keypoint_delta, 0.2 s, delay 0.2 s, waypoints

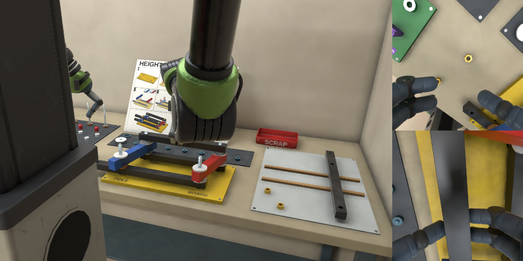R -36 415 909, -3 99 -10, -29 -10 -95, 20, tips 0 -19 128, 12 17 130, -12 18 130. L -366 360 974, -5 100 -2, 95 5 32, 43, tips 0 31 130, 12 -30 131, -12 -30 131. Base. Camera 496, 1 38 93, 100 -2 0

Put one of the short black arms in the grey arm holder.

R500477499496499488504502516t500510495i500490496m500491496 L500500500500500499500500499t500500500i500500500m500500500 B499500500
